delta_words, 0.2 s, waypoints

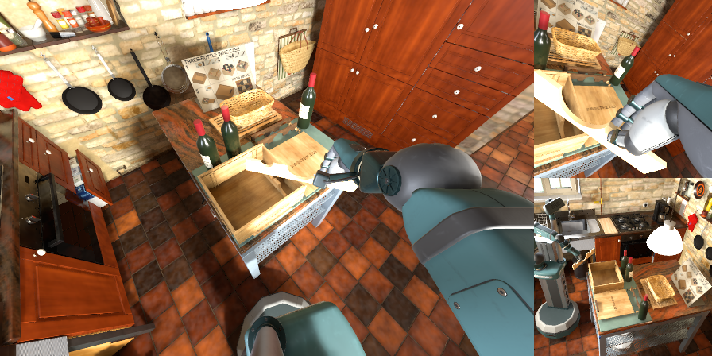R 137 337 247, -15 98 15, 20 -12 97, 3, tips 16 37 124, 21 55 125, 4 55 124. Base. Head 75 55. Camera 1642, 0 82 57, 100 0 0

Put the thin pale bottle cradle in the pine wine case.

R up 1 near 1 close 3t503517494i499489495m500496498 B470501467 E499500
